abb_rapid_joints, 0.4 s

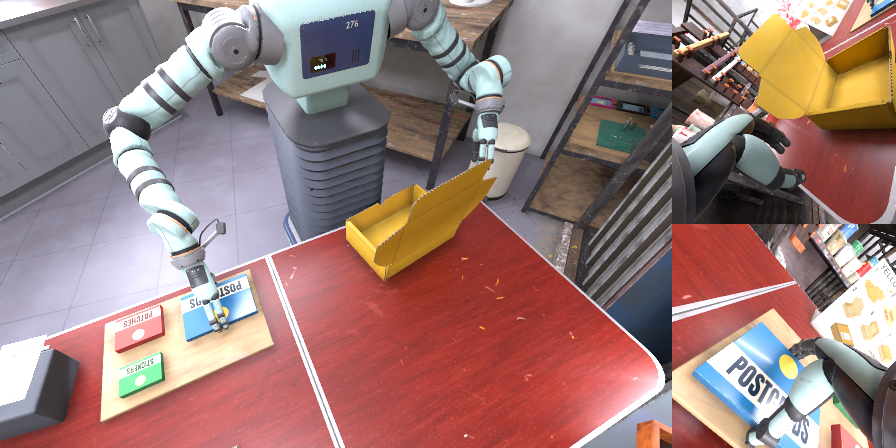R joints 4 67 -10 100 62 -46 34, 463 -459 16, 3 0 -100, 100 0 3, 81, tips 13 -17 99, 18 97 99, 3 96 102. L joints 11 46 -4 135 -161 83 167, 435 229 135, 16 -8 -98, -87 47 -18, 35, tips 13 -16 105, 17 -63 105, 3 -63 106. Torso joints 186. Base. Camera 875 -333 636, -62 24 -75, 41 91 -5
T_ROB_R: MoveAbsJ [3.6,67.1,-10.4,99.8,61.6,-46.2,34.4], vmax, fine, tool0;
T_ROB_R: g_MoveTo 80.6;
T_ROB_R: Set_thumb [12.8,-17.4,99.0];
T_ROB_R: Set_index [17.8,96.6,98.9];
T_ROB_R: Set_middle [3.4,96.1,101.7];
T_ROB_L: MoveAbsJ [11.1,45.8,-4.1,134.6,-160.7,83.1,167.1], vmax, fine, tool0;
T_ROB_L: g_MoveTo 34.6;
T_ROB_L: Set_thumb [12.9,-16.0,104.8];
T_ROB_L: Set_index [17.4,-63.5,105.0];
T_ROB_L: Set_middle [3.4,-62.8,105.7];
Set_torso [185.9];
Set_base [0.0,0.0,0.0];

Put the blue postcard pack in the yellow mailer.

T_ROB_R: MoveAbsJ [2.4,70.5,-8.0,104.4,63.5,-49.5,38.6], vmax, fine, tool0;
T_ROB_R: Set_thumb [12.7,-5.2,102.7];
T_ROB_R: Set_index [17.8,90.3,101.3];
T_ROB_R: Set_middle [3.4,87.6,103.6];
T_ROB_L: MoveAbsJ [10.9,45.8,-4.0,134.6,-160.7,83.0,167.1], vmax, fine, tool0;
T_ROB_L: g_MoveTo 34.8;
T_ROB_L: Set_thumb [13.1,-15.7,104.9];
T_ROB_L: Set_index [17.4,-63.2,105.4];
Set_base [0.0,0.1,0.0];
